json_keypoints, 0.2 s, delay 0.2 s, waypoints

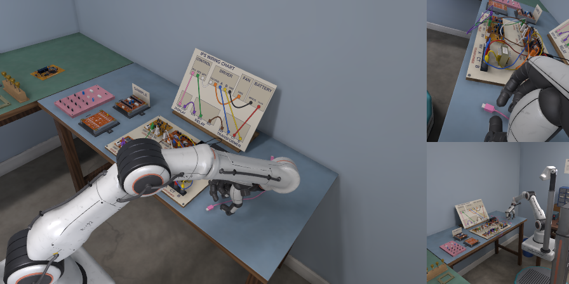R 573 -170 860, -27 9 -96, 28 96 1, 8, tips 24 45 155, 25 88 156, 9 61 105, -14 57 94, -31 56 84. Base. Camera 10 -487 1719, 62 42 -66, 63 -77 11
{"arm": {"points": [605.5, -180.0, 975.3, 568.7, -183.3, 860.2, 576.5, -156.3, 860.4], "thumb": [24.3, 45.5, 154.7], "index": [25.1, 88.5, 156.1], "middle": [9.0, 61.4, 105.3], "ring": [-14.0, 56.8, 94.0], "little": [-30.7, 56.0, 84.3]}, "base": [0.0, 0.0, 0.000]}

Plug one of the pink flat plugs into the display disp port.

{"arm": {"points": [604.0, -164.6, 962.1, 566.1, -168.5, 847.4, 574.0, -141.6, 847.4], "thumb": [24.9, 45.5, 154.6], "index": [25.0, 88.5, 156.1], "middle": [8.9, 61.4, 105.5], "ring": [-14.1, 57.0, 93.4], "little": [-30.5, 56.0, 84.3]}, "base": [0.3, -0.3, 0.000]}
